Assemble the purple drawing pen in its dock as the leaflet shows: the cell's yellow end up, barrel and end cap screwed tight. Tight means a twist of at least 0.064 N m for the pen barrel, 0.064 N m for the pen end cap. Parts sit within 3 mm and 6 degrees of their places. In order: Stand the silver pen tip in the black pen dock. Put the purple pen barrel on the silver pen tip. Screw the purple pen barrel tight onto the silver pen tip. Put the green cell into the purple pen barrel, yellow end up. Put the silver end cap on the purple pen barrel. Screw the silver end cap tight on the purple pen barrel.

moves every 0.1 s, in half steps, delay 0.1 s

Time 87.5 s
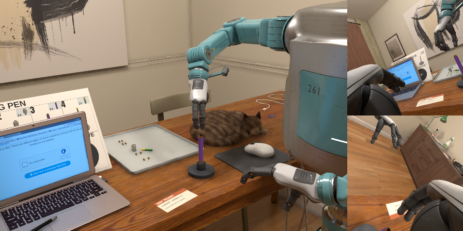C518 R516587504500600500478500402032t515523624i524570625m506570625e557524586 L548604424460574554578558478096t515512623i521394624m504394625e641569347

hold
Rt500499501i499502501m500499500
Rt500492502i498511502m499492496
Rt500479502i496523502m499477477
Rt500470499i494528499m499476462
Rt501472497i495524496m501484461
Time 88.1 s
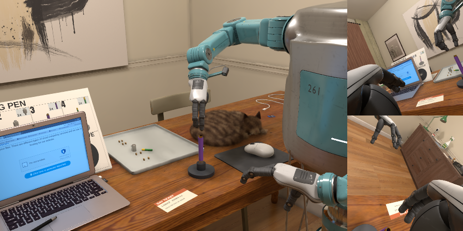C518 R516587504500600500478500402040t515516626i522581628m504560619e557524586 L548604424460574554578558478096t515512623i521394624m504394625e641569347

Ri495514496m501494475
hold
Rm501499494
Rm501500495
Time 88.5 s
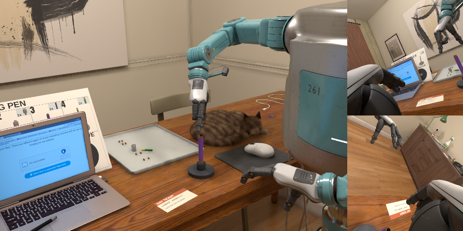C518 R516587504500600500478500402071t515489623i516605624m506543579e557524586 L548604424460574554578558478096t515512623i521394624m504394625e641569347

R493504504502500499500t500505501i500495501
R483508513503500497500t500511502i500489502m500500498
R470516527505498497500t500513501i500487501
R457522540507498496500t500512499i500486495
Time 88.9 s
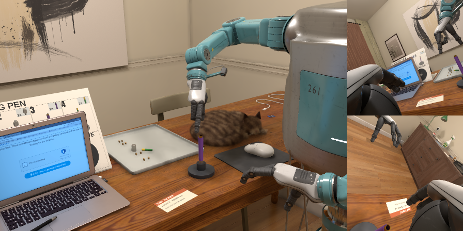C518 R514588505501600501478501402064t516493624i516600625m507543575e556524586 L549604424460574554578558478096t515512623i521394624m504394625e641569347

R441530553509498494500t499510494i499488490
R426538565509498494500t499511487i500488483
R416542574507496496500t500511484i501489487
R415544578t501509487i502490492
